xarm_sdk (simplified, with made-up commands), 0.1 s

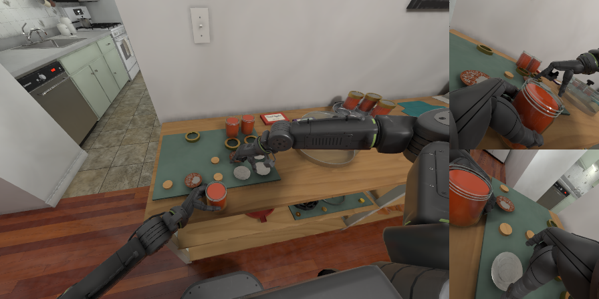R 476 -154 827, 0 0 -100, 59 81 0, 60, tips 13 -10 103, 13 88 104, 5 36 63, -8 34 56, -18 33 50. L 377 -33 808, -1 -96 -29, -100 1 0, 65, tips 12 -1 105, 17 -81 107, 4 -78 105, -11 -77 103, -23 -78 90. Base. Head -11 45. Camera 133 -16 1281, 69 -13 -71, -19 -98 0
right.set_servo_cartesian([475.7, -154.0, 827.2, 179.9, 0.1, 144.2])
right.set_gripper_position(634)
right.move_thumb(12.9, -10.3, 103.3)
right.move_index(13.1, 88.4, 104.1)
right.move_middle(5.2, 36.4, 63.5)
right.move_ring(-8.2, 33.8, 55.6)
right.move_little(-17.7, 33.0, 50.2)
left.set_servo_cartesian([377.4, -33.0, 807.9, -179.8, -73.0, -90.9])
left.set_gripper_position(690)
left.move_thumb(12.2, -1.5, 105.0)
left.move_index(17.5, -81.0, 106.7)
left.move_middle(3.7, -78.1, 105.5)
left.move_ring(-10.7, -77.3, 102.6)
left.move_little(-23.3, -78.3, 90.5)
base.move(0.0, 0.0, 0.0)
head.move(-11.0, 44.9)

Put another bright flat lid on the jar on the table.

right.set_servo_cartesian([476.1, -154.2, 823.6, 179.9, 0.1, 144.2])
right.set_gripper_position(597)
right.move_thumb(12.9, -6.8, 104.8)
right.move_index(13.1, 84.5, 105.5)
right.move_middle(5.1, 36.8, 61.9)
right.move_little(-17.5, 33.0, 50.3)
left.set_servo_cartesian([377.3, -33.1, 807.8, -180.1, -73.0, -90.6])
left.set_gripper_position(532)
left.move_thumb(13.9, -34.2, 101.1)
left.move_index(16.9, -69.4, 108.6)
left.move_middle(4.5, -64.6, 104.3)
left.move_ring(-10.6, -72.5, 102.7)
left.move_little(-23.4, -79.1, 90.3)
base.move(0.0, 0.1, 0.0)
